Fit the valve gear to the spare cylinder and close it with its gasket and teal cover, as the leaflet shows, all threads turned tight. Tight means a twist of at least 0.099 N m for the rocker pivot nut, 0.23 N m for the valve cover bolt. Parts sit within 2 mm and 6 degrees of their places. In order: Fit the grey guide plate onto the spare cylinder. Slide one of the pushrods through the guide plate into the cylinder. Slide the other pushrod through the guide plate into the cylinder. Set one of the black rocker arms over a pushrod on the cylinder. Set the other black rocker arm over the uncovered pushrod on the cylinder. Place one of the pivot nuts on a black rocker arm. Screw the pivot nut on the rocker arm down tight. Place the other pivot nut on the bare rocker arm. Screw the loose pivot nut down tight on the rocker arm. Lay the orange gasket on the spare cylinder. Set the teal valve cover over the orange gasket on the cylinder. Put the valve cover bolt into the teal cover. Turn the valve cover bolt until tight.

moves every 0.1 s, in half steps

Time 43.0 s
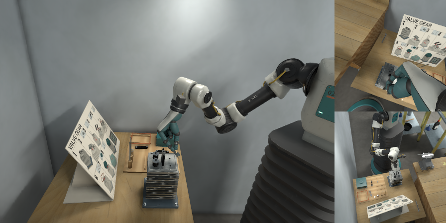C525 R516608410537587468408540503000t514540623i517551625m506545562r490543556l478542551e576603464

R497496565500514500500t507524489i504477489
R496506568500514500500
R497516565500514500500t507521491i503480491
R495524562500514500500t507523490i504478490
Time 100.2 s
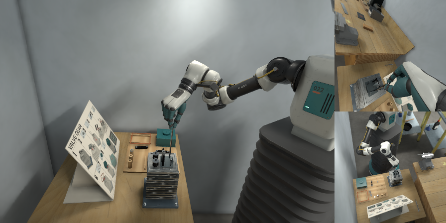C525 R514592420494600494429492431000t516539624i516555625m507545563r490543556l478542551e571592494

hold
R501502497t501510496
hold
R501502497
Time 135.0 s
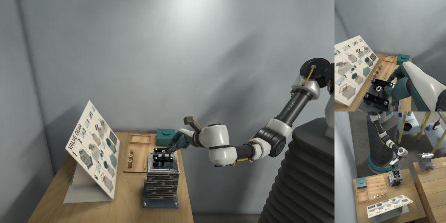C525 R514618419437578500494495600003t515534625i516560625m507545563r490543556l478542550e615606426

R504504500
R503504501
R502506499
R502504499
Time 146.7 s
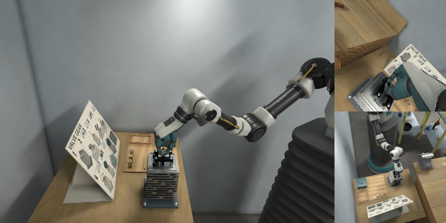C525 R508614408499600501405499468002t515535624i516558626m506545563r490542556l478542551e599599441

R502502499
R502502499
hold
R504502499
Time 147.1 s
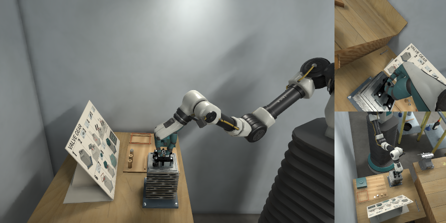C525 R508615408499600501405499468002t515535624i516558626m506545563r490542556l478542551e599599441

R504504499
R504504499
hold
hold
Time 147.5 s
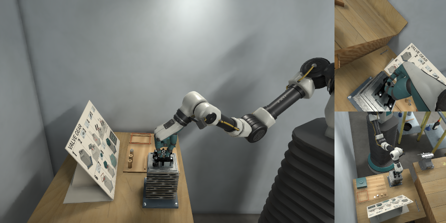C525 R508616408499600501405499468002t515535624i516558626m506545563r490542556l478542551e600600441

Rt501506498i501494498m500500501r500500501l500500501
Rt500496500i500504500m500500502r500499502
Rt499495500i502504500m500500503r500499503l500499502
Rt495497500i505502500l501499502
R503496501t491501500i509499500m500500502r500500502
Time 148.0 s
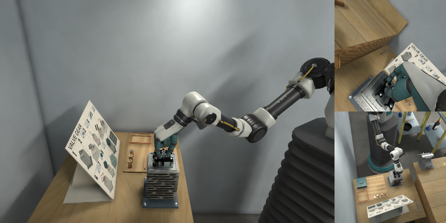C525 R508617408499600501405499468007t512531624i520562626m506545566r490541559l478541553e600600441

Rt489505500i509496500m500500502l501500501
Rt493507500i506494500r500500502l500500501
R502496499t500508500i500492499m500500502l500500501
Rt507512498i496489497
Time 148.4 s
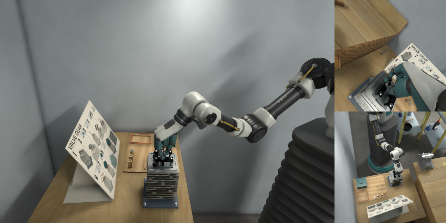C525 R508616408499600501405499468000t506536625i526554625m506545568r490541561l478541554e600600441

Rt509514497i494488496
Rt510509498i496492497r500500501l501500501
hold
Ri497492497
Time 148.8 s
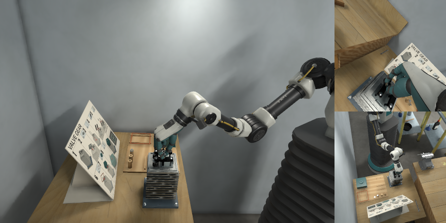C525 R508616408499600501405499468000t509536625i524555626m506545569r490541562l478541555e600600441

Rt509511497i496491496m500500501
Rt509512496
Ri497489495
Rt507513495i497488495
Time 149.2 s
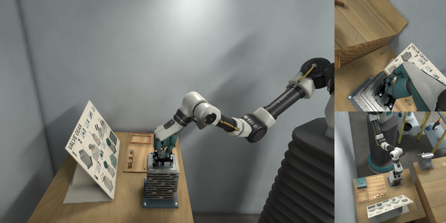C525 R508617408499600501405499468001t513535625i519557626m506545570r490541562l478541555e600600441

hold
Rt505514495
Rt500500499i500501500
Rt500497499i499504500
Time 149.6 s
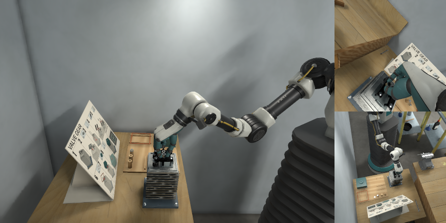C525 R508617408499600501405499468004t516533625i516559626m507545570r490541562l478541555e600600441

Rt500496500i500504500
Rt497498500i503503500
Rt491500500i507500500
Rt488504500i510496500
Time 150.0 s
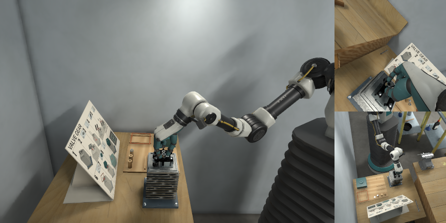C525 R508617408499600501405499468007t510531625i521562626m507545570r490541562l478541555e600600441

Rt490506500i509494500
Rt497508499i504493499
Rt504511499i497491498
Rt508514498i494488497
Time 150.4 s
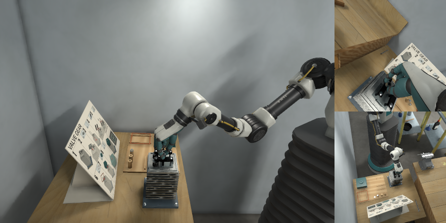C525 R508616408499600501405499468000t506537625i525554625m507545570r490541562l478541555e600600441

Rt510509499i495492498
Rt510508498
Rt510509498
Rt509510497i497491496
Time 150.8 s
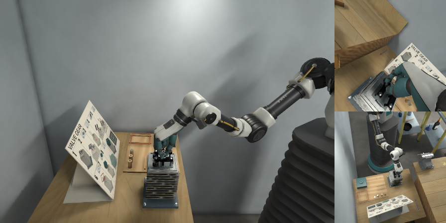C525 R508616408499600501405499468000t510535626i523555626m507545570r490541562l478541555e600600441

Rt508512496
Rt508512495i496490495
Rt508513495
hold
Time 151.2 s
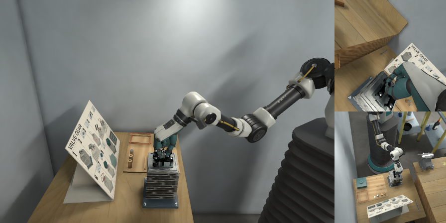C525 R508617408499600501405499468002t514534625i518558626m507545570r490541562l478541555e600600441

Ri500488496
Rt501501500i498500500
Rt500498500i498503500
Rt501496499i499504499
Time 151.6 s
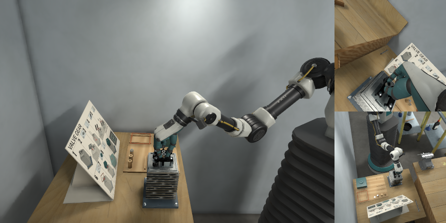C525 R508617408499600501405499468005t515533625i515560626m507545570r490541562l478541555e600600441

Rt499497499i501503499
Rt494499500i506501500
R504496499t489503500i509498500
Rt489506500i510495500
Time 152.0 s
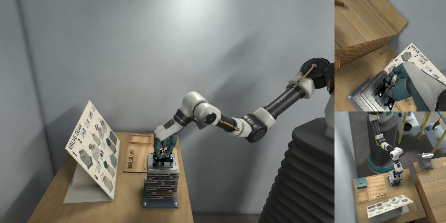C525 R508617408499600501405499468006t507532625i523561626m507545570r490541562l478541555e600600441

Rt494507500i506494500
Rt501508499i500492499
Rt507512498i495489497
Rt509514497i494488496
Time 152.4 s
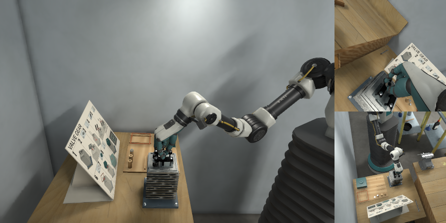C525 R508617408499600501405499468000t506537625i525554625m507545570r490541562l478541555e600600441

Rt510508499i496492498
Rt510509498
Ri497492497
Rt508511497i496491496
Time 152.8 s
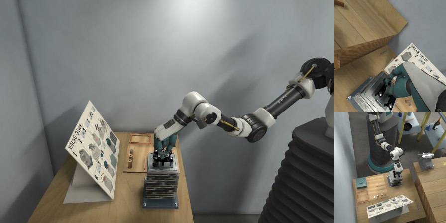C525 R508616408499600500405499468000t510536625i523556626m507545570r490541562l478541555e600600441

Rt509511496i496490495
Rt508512495
Rt508513495i498488495
hold
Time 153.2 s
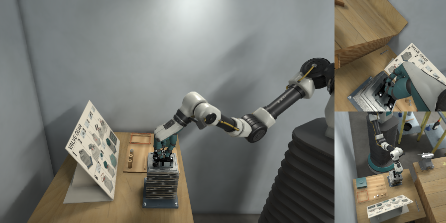C525 R508617408499600501405499468002t515534625i518558626m507545570r490541562l478541555e600600441

hold
Rt500499500i498501500
Rt500496500i498504500
Rt499496500i499504500
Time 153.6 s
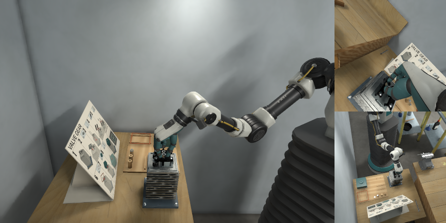C525 R508617408499600501405499468006t516532625i515561626m507545570r490541562l478541555e600600441

Rt496498499i504502499
Rt491501500i508499500
Rt488505500i510496500
Rt491506500i508494500
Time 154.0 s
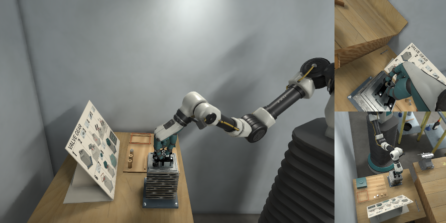C525 R508617408499600501405499468004t505533625i525559626m507545570r490541562l478541555e600600441

Rt498508499i502493499
Rt505511499i497490498
Rt509514497i494488496
Rt510509498i496492497
